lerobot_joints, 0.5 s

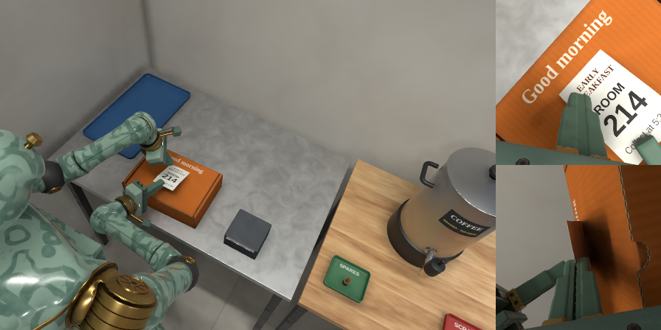R joints 38 5 -88 90 97 119 -39, 461 3 121, 95 -20 -23, -24 -1 -97, 0. L joints 43 0 -34 83 62 -115 17, 543 22 135, 25 -24 -94, -84 -54 -9, 0. Torso joints 372. Base. Camera -8 -442 1144, 55 19 -81, 46 -88 11
{"right_j1.pos": 38.2, "right_j2.pos": 5.1, "right_j3.pos": -87.8, "right_j4.pos": 90.3, "right_j5.pos": 96.7, "right_j6.pos": 118.6, "right_j7.pos": -39.2, "right_grip.pos": 0, "left_j1.pos": 43.0, "left_j2.pos": 0.4, "left_j3.pos": -33.6, "left_j4.pos": 83.0, "left_j5.pos": 62.3, "left_j6.pos": -114.5, "left_j7.pos": 16.9, "left_grip.pos": 0, "t1.pos": 371.7, "forward.pos": 0.0, "left.pos": 0.0, "turn_left.pos": 0.0}

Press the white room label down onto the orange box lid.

{"right_j1.pos": 37.8, "right_j2.pos": 4.6, "right_j3.pos": -90.2, "right_j4.pos": 86.3, "right_j5.pos": 97.8, "right_j6.pos": 117.2, "right_j7.pos": -34.2, "right_grip.pos": 0, "left_j1.pos": 42.7, "left_j2.pos": -1.9, "left_j3.pos": -37.0, "left_j4.pos": 76.5, "left_j5.pos": 56.1, "left_j6.pos": -105.2, "left_j7.pos": 13.5, "left_grip.pos": 4, "t1.pos": 372.0, "forward.pos": 0.2, "left.pos": 0.1, "turn_left.pos": 0.0}
